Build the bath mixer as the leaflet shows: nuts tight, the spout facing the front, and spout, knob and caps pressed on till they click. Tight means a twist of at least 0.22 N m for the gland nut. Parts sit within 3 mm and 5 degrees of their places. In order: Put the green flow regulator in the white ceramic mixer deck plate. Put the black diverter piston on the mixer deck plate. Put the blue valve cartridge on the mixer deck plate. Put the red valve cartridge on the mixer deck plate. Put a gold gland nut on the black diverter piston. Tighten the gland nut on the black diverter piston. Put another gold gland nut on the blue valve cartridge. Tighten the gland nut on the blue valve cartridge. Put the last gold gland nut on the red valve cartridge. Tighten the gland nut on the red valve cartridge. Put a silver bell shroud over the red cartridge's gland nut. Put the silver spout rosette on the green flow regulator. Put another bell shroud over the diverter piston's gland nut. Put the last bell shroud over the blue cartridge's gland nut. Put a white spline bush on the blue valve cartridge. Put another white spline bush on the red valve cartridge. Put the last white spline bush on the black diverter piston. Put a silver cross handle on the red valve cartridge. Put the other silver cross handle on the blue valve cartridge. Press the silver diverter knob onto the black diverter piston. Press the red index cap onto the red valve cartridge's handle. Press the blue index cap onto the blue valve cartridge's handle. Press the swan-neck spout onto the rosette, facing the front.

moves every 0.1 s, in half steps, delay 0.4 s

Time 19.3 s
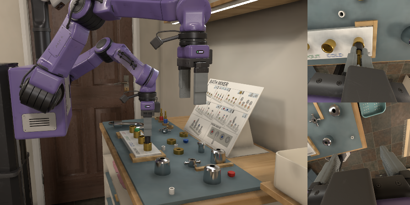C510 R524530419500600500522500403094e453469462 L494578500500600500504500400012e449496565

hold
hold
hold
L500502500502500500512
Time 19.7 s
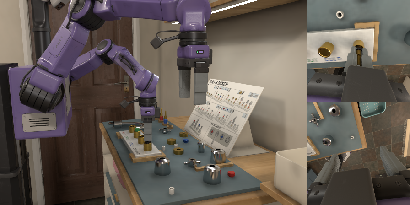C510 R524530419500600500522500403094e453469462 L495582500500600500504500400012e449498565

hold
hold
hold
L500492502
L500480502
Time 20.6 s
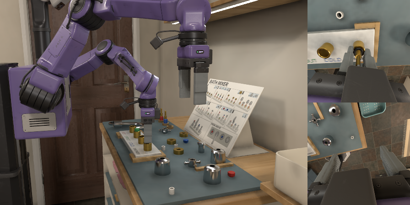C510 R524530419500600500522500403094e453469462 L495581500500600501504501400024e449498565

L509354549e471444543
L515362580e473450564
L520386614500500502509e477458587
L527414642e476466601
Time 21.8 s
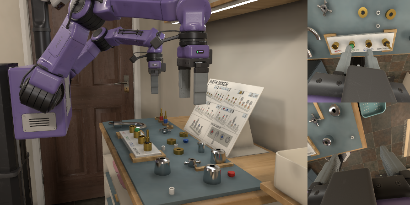C510 R524530419500600500522500403094e453469462 L503541543500600500504500400033e438483597

L529554663e485546577
L529560661e486550569
L530570657e490554561
L529580653e493556554
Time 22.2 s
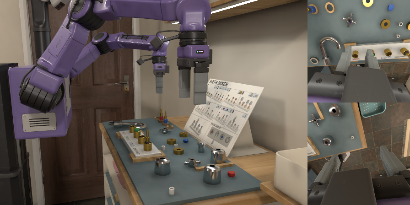C510 R524530419500600500522500403094e453469462 L508547570500600500504500400033e435488612

L526586638e497558546
L521590618
L515584589
L510568555
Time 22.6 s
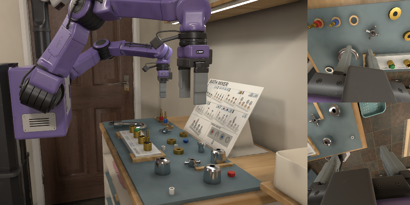C510 R524530419500600500522500403094e453469462 L513557596499600500504500400033e434497623

L505546527
L502524509
hold
hold
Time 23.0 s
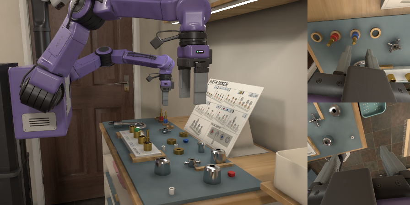C510 R524530419500600500522500403094e453469462 L516572613499600500504500400033e434505628

L500500500
hold
L500500500
L500506500
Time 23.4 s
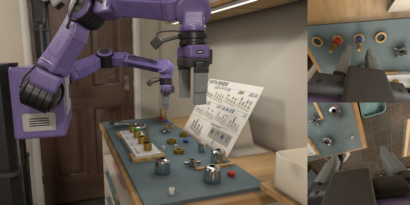C510 R524530419500600500522500403094e453469462 L516574614499600500504500400033e435506628

L500514500500502498500
L500530500
L500544500
L500556500498500500500
L500558500e507530505
L500548500
L500534500
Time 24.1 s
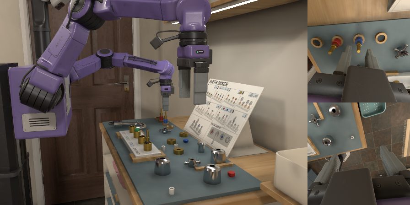C510 R524530419500600500522500403094e453469462 L516577614500600501503501400033e435507628

L500518500
hold
hold
hold
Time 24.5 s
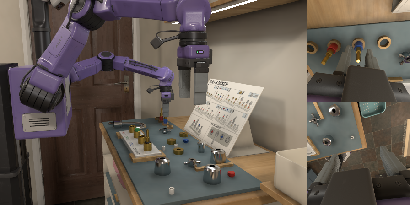C510 R524530419500600500522500403094e453469462 L516586614500600500503500400033e436511629

L500500500500500500466
hold
hold
hold
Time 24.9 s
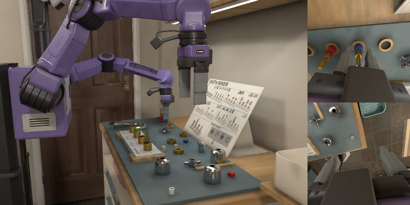C510 R524530419500600500522500403094e453469462 L516587613500600500503500400033e436512629

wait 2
L500486500
L498470500
L497438495
L495410485
L487384461e485448491
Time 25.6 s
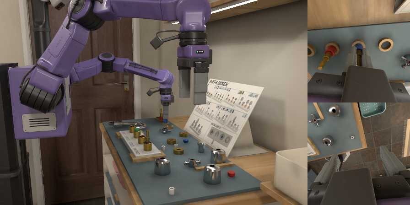C510 R524530419500600500522500403094e453469462 L516587614500600500503500400012e436512629

L479376431500502500500e485442485
L469388398e486440479
L462408374502504502500e492440468
L457434357500504502500e500446461
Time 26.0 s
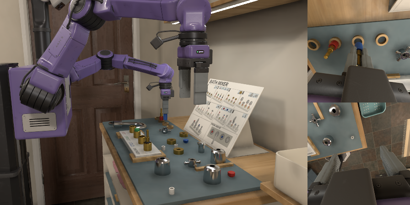C510 R524530419500600500522500403094e453469462 L515575612501600500503500400012e434506628

L453454346500504502500e505452456
L452474342500504502500e510458451
L450488339500504500500e517462444
L450500339500506500500e522468439
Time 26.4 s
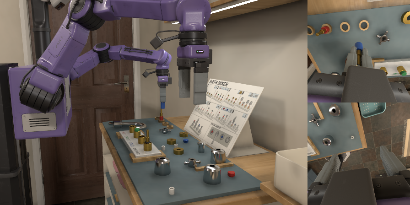C510 R524530419500600500522500403094e453469462 L509558591501600500501500400012e432496624

L450510339e526474432
L450520339498506502500e529480426
L450528341e532486419
L451540344498504502500e535494413
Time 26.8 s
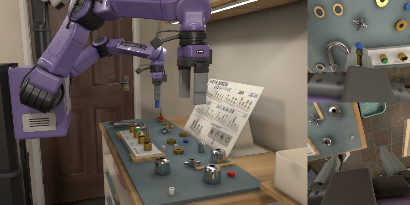C510 R524530419500600500522500403094e453469462 L503555568501600501499501400012e434490616

L453548348498504500500e536502409
L457558365e535510413
L465562387498504500500e532516423
L477558422e525518444
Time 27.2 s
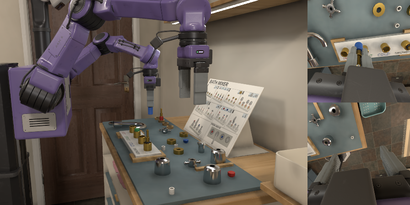C510 R524530419500600500522500403094e453469462 L495559543500600501497501400012e439487603

L487548455e519518465
L494530480e511512486
hold
hold
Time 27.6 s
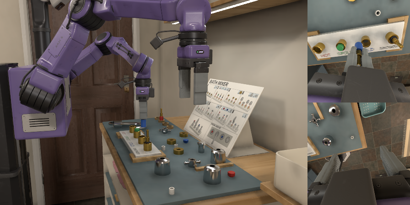C510 R524530419500600500522500403094e453469462 L489569523500600501495501400012e444488590

hold
hold
L500504498
L502510498
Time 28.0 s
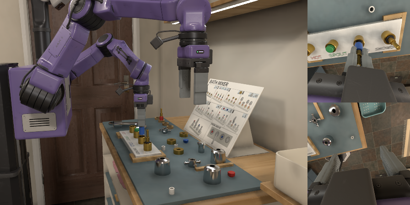C510 R524530419500600500522500403094e453469462 L488573521500600500495500400012e446490588

L502516498
L502520500
L500524500
L500530500
L500534500
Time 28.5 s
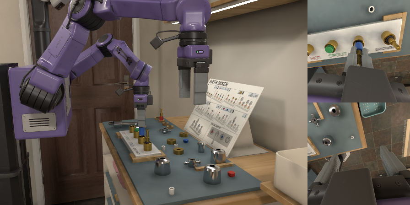C510 R524530419500600500522500403094e453469462 L488574520500600500495500400012e446491587

L500532500
L500526500
L500520500e508512500
L500512500e506510501
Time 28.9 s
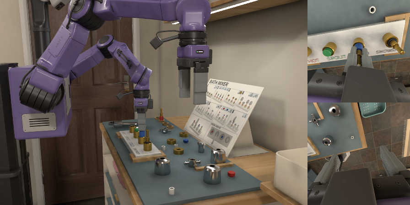C510 R524530419500600500522500403094e453469462 L488578520500600500495500400012e447492587

hold
hold
hold
L500504500500500500512
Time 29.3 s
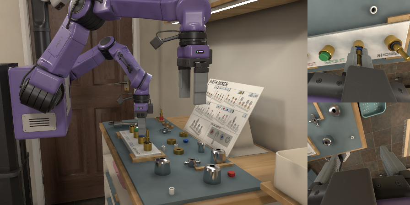C510 R524530419500600500522500403094e453469462 L488582520500600500495500400012e448494586

hold
L500502500
hold
L500496500
L500486500
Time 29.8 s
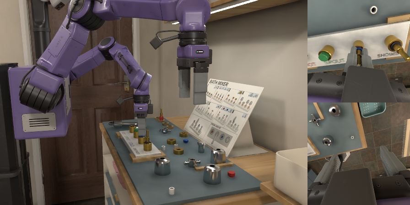C510 R524530419500600500522500403094e453469462 L488582520500600500495500400024e449494587

L500468500
L500434502
L499400504e473462511
L503370515e465454522
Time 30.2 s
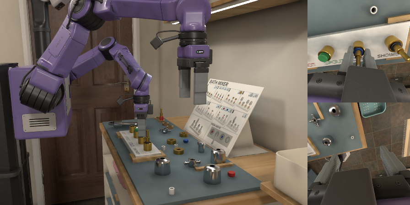C510 R524530419500600500522500403094e453469462 L488582520500600500495500400024e448494587

L506352532e459452531
L512354562e454454546
L518366593502500500509e453462562
L525392623e454476577
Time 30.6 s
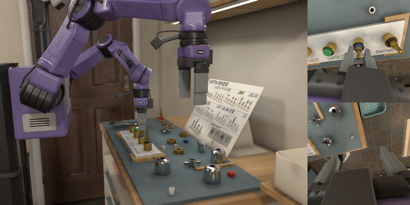C510 R524530419500600500522500403094e453469462 L488571520500600500495500400024e445488588

L529418644e457490585
L532448659e460506590
L534470668e464516591
L535490672e468526590
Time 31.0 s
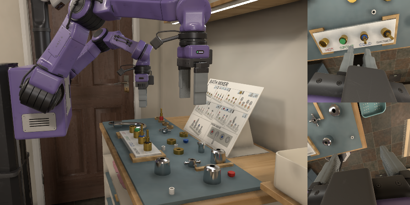C510 R524530419500600500522500403094e453469462 L490549530501600500495500400034e437482597

L535506672e471532584
L533520672e475540577
L534530670e476544571
L534540668e481550564
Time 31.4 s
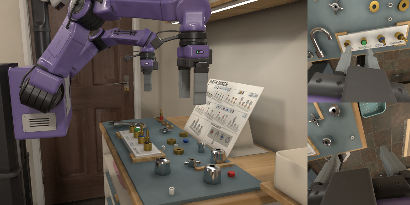C510 R524530419500600500522500403094e453469462 L496539555501600500495500400033e431483612

L533552665e484552558
L533562662e490556551
L532572659e493558546
L531584653e500560539
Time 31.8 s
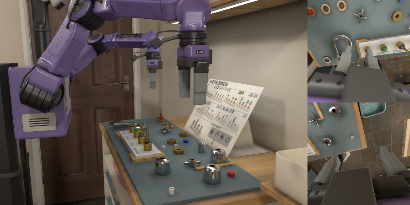C510 R524530419500600500522500403094e453469462 L501542582501600500495500400033e427490624

L529594642e504560531
L523602621e507560526
L518604595
L510588561
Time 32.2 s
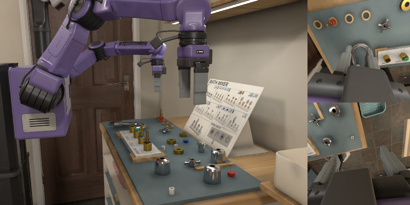C510 R524530419500600500522500403094e453469462 L507552608500600500495500400033e426499632

L506566534
L502540513
hold
hold
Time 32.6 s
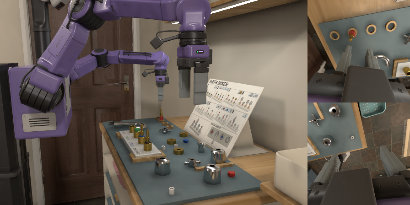C510 R524530419500600500522500403094e453469462 L510567627500600500495500400033e427508635

hold
hold
L500506500
L502514500500498502500
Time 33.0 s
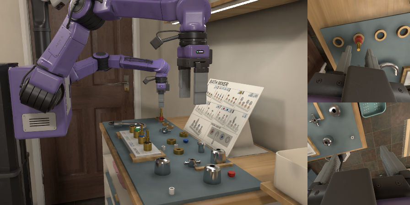C510 R524530419500600500522500403094e453469462 L511574630500600500495500400033e427510636

L500530500
L502546500
L500556500
L500558500
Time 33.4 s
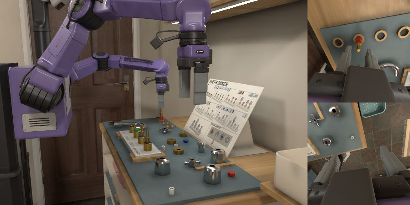C510 R524530419500600500522500403094e453469462 L511575630500600501495501400033e427510636

L500548500e501524504
L500536500
hold
L500508500
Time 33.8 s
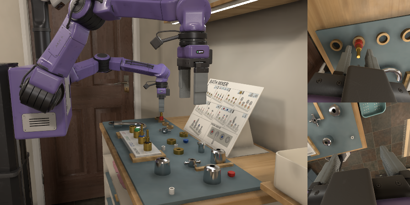C510 R524530419500600500522500403094e453469462 L511583630499600500496500400033e429513636

hold
hold
hold
L500500500498500500466
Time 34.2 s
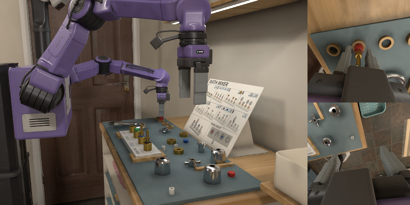C510 R524530419500600500522500403094e453469462 L511587630499600500496500400033e429516636

hold
hold
hold
hold
hold
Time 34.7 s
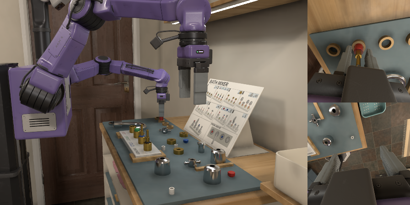C510 R524530419500600500522500403094e453469462 L511587630500600500496500400013e429516636

R500506510500498500500 L500488500
R499514524500494500500 L498472500
R500528553500490500500 L498440498
R500542582500484500466 L494412491
R501556610500478500500 L485386473
R501568631500474500500e485504575 L473376450e474446499
R499576640500472500500e486510579 L459384420e467444500
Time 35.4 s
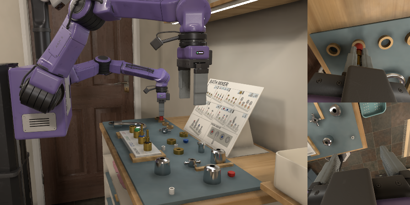C510 R524532422500600500525500403094e452469464 L511584630500600500496500400012e428514636

R498582642500472500500e490512573 L445402395e465448499
R500584643500472500500e488508551 L435428375e468450498
R500586643502472500500e491502523 L429452364e473456495
R500588643502472500500e499500504 L426476357e482462490
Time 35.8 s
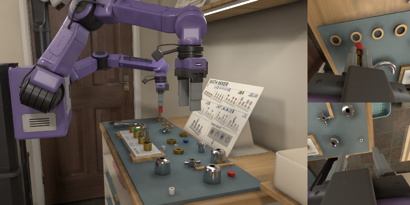C510 R525540438500600500535500406060e450469475 L508568625500600500496500400012e424506636

R500588643502472500500e508506500 L425494355e491468486
R501590641500472500500e520512500 L425512355e500472482
R501590641500472500500e529522508 L425526355e511474476
R501596637502472498500e539530508 L426542359e522478472
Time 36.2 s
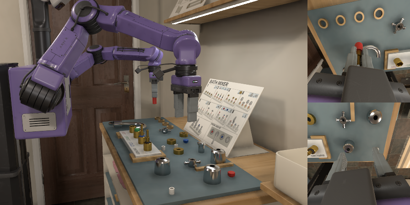C510 R525554461500600499549500413060e448471482 L499556606500600500496500400012e420498635

R503598631502474498500e546540517 L429552364e531482465
R502598615502478498500e550546514 L438562382e538490465
R502592594502482498500e546548517 L448566402e539496467
R502576564502488500500 L464562434e533504476
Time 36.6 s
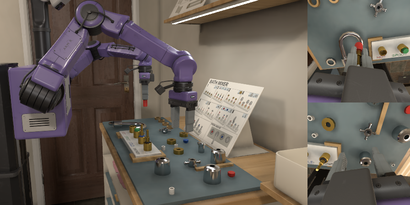C510 R525569484499600499563500422060e453474483 L487558583500600500496500400012e420493632

R501556537500492500500 L479550461e525510487
R501532516 L489532482
R499516506500498498500
hold
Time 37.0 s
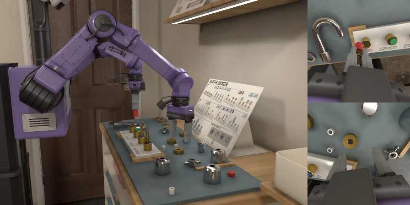C510 R525585502500600500572500430060e460481486 L477567564500600500496500400012e426492627

L498500500
hold
hold
R498504500500502500500 L502506500
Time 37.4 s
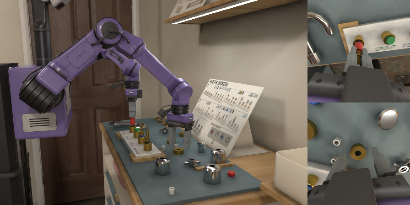C510 R525590506500600499574500432060e462483487 L475573561500600499496499400012e428493626

R496510499 L502512500
R494518499500504500500 L502520500
R494524499500504500500 L502526500
R496526499 L500534500
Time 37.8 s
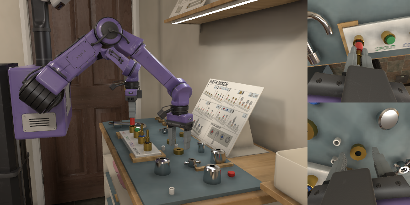C510 R525591506500600500573500432060e462483487 L475573561500600499496499400012e428493626

R498522500 L500538500
R500514500 L500534500
L500526500
L500516500
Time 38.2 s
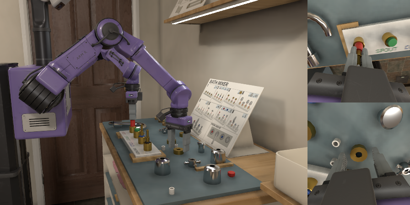C510 R524594506500600500572500431060e462485487 L476578561499600500496500400012e429495626

hold
hold
R500500500502500500460
R500500498502500500460
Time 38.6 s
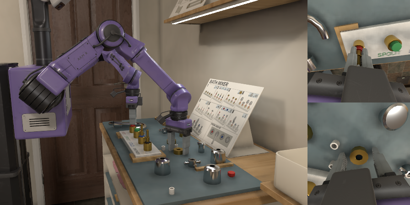C510 R524596506500600500572500431060e463485488 L476582561500600499496499400012e431496625

R500500498500500500460
R500500500500500500490
R500500500500500500490
R500500500500500500490
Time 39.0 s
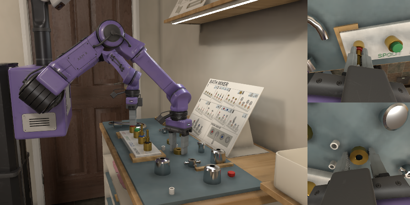C510 R524596506500600500572500431040e463485487 L476582561500600499496499400012e431496625

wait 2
R500488500 L500500500500500500512
R498474500500494500500
R492456498500474500500
R484444497500448500500 L498498500
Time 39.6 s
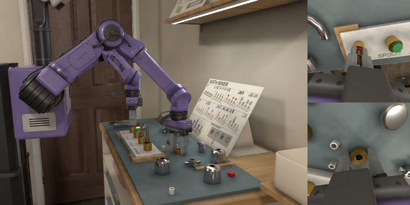C510 R524596506500600500572500431040e463485487 L476582561500600499496499400012e431496625

R476440495500420500500 L498484500e495500503
R471442494500400500500 L498466500e489492504
R467448493500386502500 L500432500e477478504
R465454493500382502500 L501402504e467464502
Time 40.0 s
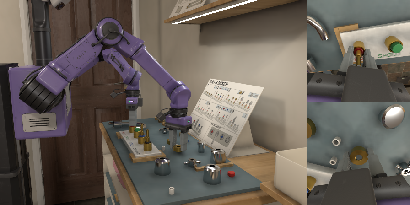C510 R523590505500600500579500439040e461482485 L476582561499600499496499400024e431496625

R465460493500380502500 L505386515502498500500e460460504
R465464493500382500500 L512392531502496500535e460468508
R466466495500382500500 L523434558502492500500
R466468495500382500500 L534482578500488500500
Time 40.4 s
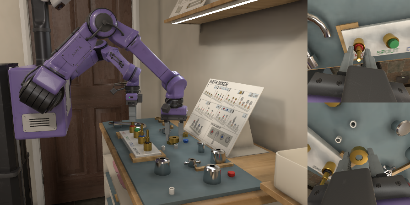C510 R517581504500600500600500502040e458475476 L476571562500600499496499400024e428494626

R466472495500380500500 L539534593500486500500
R466474495500380500500 L539562593502486500500e495544536
R467476493500380500500 L530566573502488500500
R467476493500382500500 L521552551
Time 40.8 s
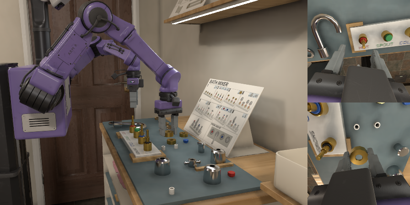C510 R512576503500600500582500557040e456472465 L479560568500600500499500400059e422490629

R467478491500382500500 L511532527
R465480491500382500500
R467482493500380500500
R465484493500380502500 L500500500
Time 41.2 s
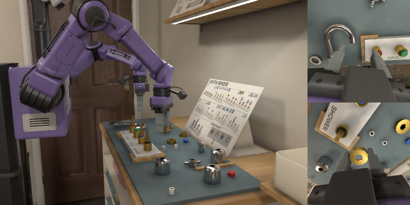C510 R506571502500600500520500598040e456472453 L485570582500600500506500400059e421497634

R467486493500380502500
R467488493500382500500 L500500500500498500500
R469492494500390500500e514538442
R471496494500402500500e519546445
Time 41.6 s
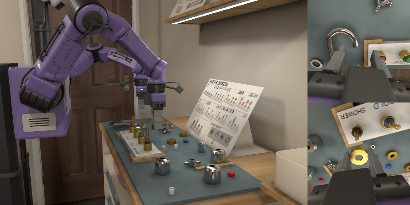C510 R501569501500600500462500593040e457475442 L485572583500600500506500400059e421498634

R478502496500424500500
R486508497500448500500
R494508499500472500500
hold
